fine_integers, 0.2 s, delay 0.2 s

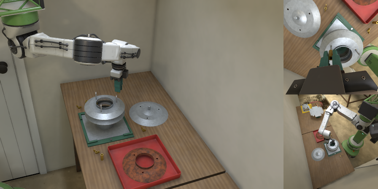R 691 -179 231, 0 -1 -100, -85 -53 0, 13. Base. Camera 5 -1141 1044, 54 61 -58, 78 -63 6
69147,-17939,23128,27489,-15140,82,1302,0,0,0

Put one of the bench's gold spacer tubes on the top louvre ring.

68623,-17004,22149,27512,-15167,-4,929,5,2,1
